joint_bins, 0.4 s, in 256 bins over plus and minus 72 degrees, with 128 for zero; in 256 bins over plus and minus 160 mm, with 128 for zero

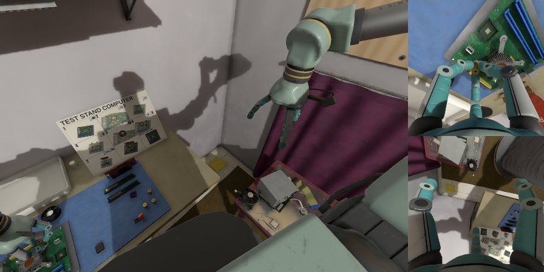R joints -7 125 6 123 -85 82 99, 340 -394 1146, 0 0 -100, 0 100 0, 142, tips 0 -82 147, 71 41 147, -71 41 147. L joints 79 64 -106 102 -123 78 -161, 435 389 863, 0 0 -100, -100 0 0, 12, tips 0 13 146, 13 -6 147, -12 -8 147. Torso joints 431. Base. Camera 98 -34 1474, 63 -30 -71, -43 -90 0

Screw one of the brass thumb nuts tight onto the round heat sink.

128 128 128 128 128 128 128 255 128 128 128 128 128 128 128 128 128 124 129 135 128 126 132 196 36 128 131 128 131 126 128 126 127 128 128 128 128 128
